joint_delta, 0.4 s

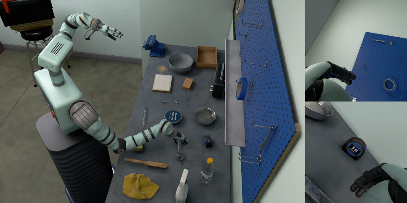R joints 19 13 17 83 16 -83 50, 503 -426 71, 1 -1 -100, 79 -61 1, 33, tips 12 17 104, 18 62 106, 4 63 105. L joints 100 62 -41 120 93 -50 30, 350 -21 694, 61 -53 -59, 3 76 -65, 81, tips 13 10 103, 18 -89 104, 3 -90 105. Torso joints 450. Camera -212 -1172 1537, 39 57 -73, 82 -57 -1

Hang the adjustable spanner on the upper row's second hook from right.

R495501494482490526500499t500500500i500499500m500500500 Li500500500m500500500
